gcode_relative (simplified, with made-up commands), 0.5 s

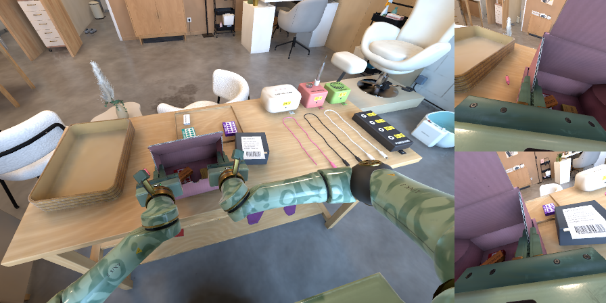R 542 -107 112, 96 -3 -27, -4 -100 -5, 2. L 539 91 107, 96 7 -27, 8 -100 3, 2. Base. Head -15 47. Camera 134 -20 579, 66 -17 -73, -26 -97 0

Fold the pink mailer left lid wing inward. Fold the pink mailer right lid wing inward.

T1 G91 G1 X-3.0 Y-2.1 Z-6.5 A-1.4 B-3.7 C2.2 S0.0
T2 G91 G1 X-2.5 Y2.1 Z-6.7 A1.5 B-3.8 C-2.3 S0.0
